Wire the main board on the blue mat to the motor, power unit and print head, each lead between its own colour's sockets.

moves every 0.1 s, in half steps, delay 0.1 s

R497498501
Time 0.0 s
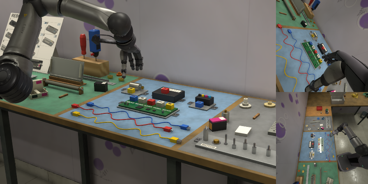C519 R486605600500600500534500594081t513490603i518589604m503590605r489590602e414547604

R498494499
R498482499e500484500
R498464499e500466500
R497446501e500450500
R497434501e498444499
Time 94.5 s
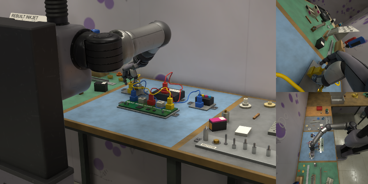C519 R483646694500599510425493565022t513516604i513563606m505537564r491534556e510576609

Re466456521
Rm500501500e462454522
Re467466516
Rm500500499e469474515
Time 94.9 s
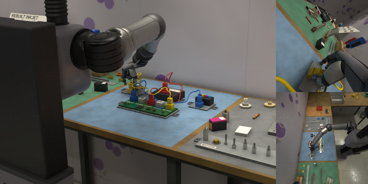C519 R483646694500600510424494565022t513516604i513563606m505537564r491534556e506570611

Re468476513
Re467478511
R494486494t500493500i500507499
R490468485501502497500m501500499e487448494
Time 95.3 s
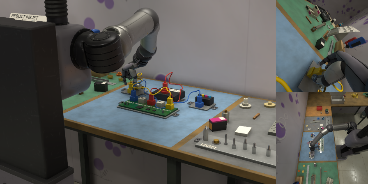C519 R483646694500599510424494565022t513516604i513563606m505537563r491534556e500566613

R493446466506506491500e503414475
R502426447513510480500m500499499
R512412424521514470500
R522404406527518460500
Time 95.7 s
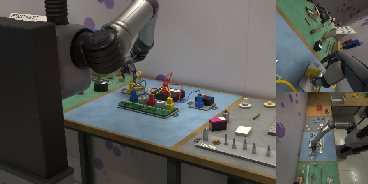C519 R483636689508599515427495568032t513509604i512570605m506537562r491534556e500553610

R529408395531522452500
R533416390534524448500
R535430389534526448500
R536446388534526448500
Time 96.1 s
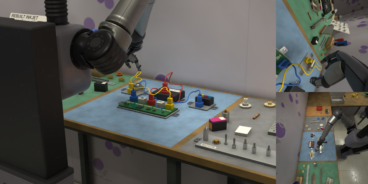C519 R489620672537588530436500577032t513509604i512570605m505536562r491534556e503530593

R537462392534526448500
R535476398532524449500
R530486413527522457500e482484490
R523492434521516466500
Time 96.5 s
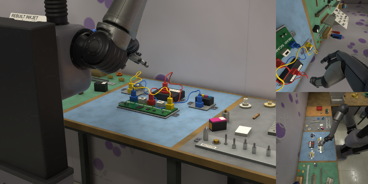C519 R497613654566565539448501586032t513509604i512570605m505536562r491534556e500520582

R513496461512510478500
R507498481
R501500494502502496500
hold
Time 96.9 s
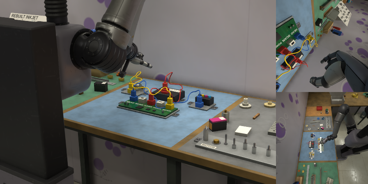C519 R500612647575553539454500589032t513509604i512570605m505536562r491534556e498520582

hold
hold
hold
hold
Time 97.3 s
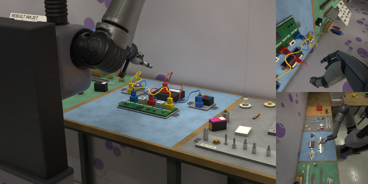C519 R500612647575553539454500589032t513509604i512570605m505536562r491534556e498520582

hold
hold
hold
hold
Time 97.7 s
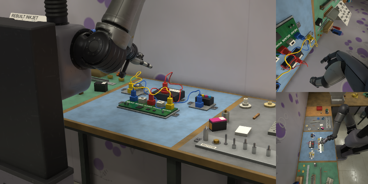C519 R500612647575553539454500589032t513509604i512570605m505536562r491534556e498520582

done
